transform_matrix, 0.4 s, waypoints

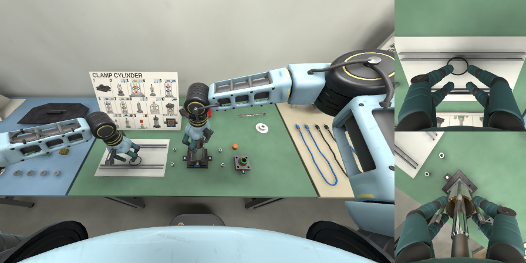R 407 -1 157, 0 0 -100, 69 -72 1, 44, tips 19 -30 131, 19 30 131, -19 30 131, -19 -30 131. L 390 305 65, -1 0 -100, 2 100 0, 23, tips 18 20 131, 19 -20 131, -19 -19 131, -19 19 131. Base. Head 0 54. Camera 127 2 622, 58 0 -81, 0 -100 0
right matrix: 0.723 0.691 0.005 0.407 0.691 -0.723 -0.004 -0.001 0.001 0.006 -1.000 0.157; gripper: 0.044; thumb: 0.019 -0.030 0.131; index: 0.019 0.030 0.131; middle: -0.019 0.030 0.131; ring: -0.019 -0.030 0.131
left matrix: -1.000 0.016 -0.006 0.390 0.016 1.000 0.002 0.305 0.006 0.002 -1.000 0.065; gripper: 0.023; thumb: 0.018 0.020 0.131; index: 0.019 -0.020 0.131; middle: -0.019 -0.019 0.131; ring: -0.019 0.019 0.131
base: 0.000 0.000 0.000
head: 0.000 0.948

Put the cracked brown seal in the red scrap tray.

right matrix: 0.723 0.691 0.005 0.407 0.691 -0.723 -0.004 -0.001 0.001 0.006 -1.000 0.162; gripper: 0.025; thumb: 0.019 -0.026 0.130; index: 0.019 0.023 0.130; middle: -0.019 0.022 0.130; ring: -0.019 -0.023 0.130
left matrix: -1.000 0.016 -0.006 0.390 0.016 1.000 0.003 0.305 0.006 0.003 -1.000 0.065; index: 0.019 -0.019 0.131; middle: -0.019 -0.020 0.131; ring: -0.019 0.019 0.130
